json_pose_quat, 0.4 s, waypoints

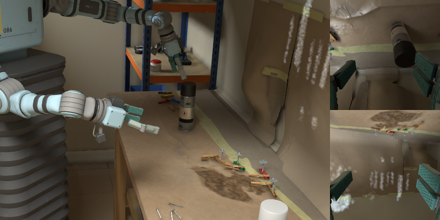R 587 22 284, 49 80 -34, -86 52 -2, 110. L 370 574 270, 27 26 -93, -68 73 1, 100. Camera 1268 -1004 785, -49 80 -35, 84 54 5
{"right": {"position": [0.587, 0.022, 0.284], "rotation": [0.502, -0.406, 0.712, 0.275], "gripper": 0.110}, "left": {"position": [0.370, 0.574, 0.270], "rotation": [0.176, -0.359, 0.914, 0.073], "gripper": 0.100}}

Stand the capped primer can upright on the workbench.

{"right": {"position": [0.588, 0.022, 0.284]}, "left": {"position": [0.392, 0.541, 0.293], "rotation": [0.177, -0.359, 0.914, 0.073]}}
